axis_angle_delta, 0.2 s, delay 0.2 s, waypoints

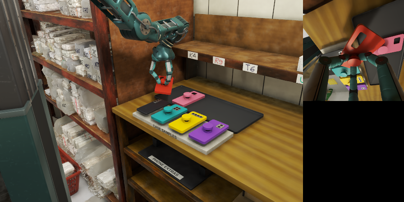R 391 306 120, -3 -14 -99, 95 -32 1, 28, tips 0 -21 152, 21 12 152, -19 11 151. Base. Camera 149 -747 529, 15 89 -42, 98 -19 -6

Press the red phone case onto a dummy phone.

position: -4.0 -4.2 0.1; rotation: -0.30 0.04 -0.95 25.0; gripper: 1.3; thumb: 0.0 2.5 -1.3; index: -3.0 -1.7 -2.0; middle: 2.9 -1.6 -1.9
base: 0.0 0.0 0.0
